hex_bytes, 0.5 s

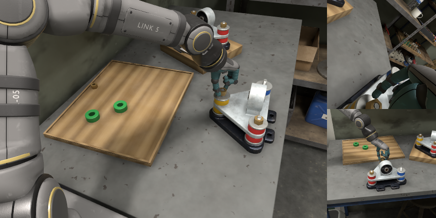R 131 418 528, 0 100 1, 88 0 47, 12, tips 7 21 105, 20 55 106, 6 37 58. Base. Camera 516, -4 67 74, 100 6 0

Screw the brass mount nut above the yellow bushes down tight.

800800800800800800FFF8818AB7F27B77477D4800800800800800800
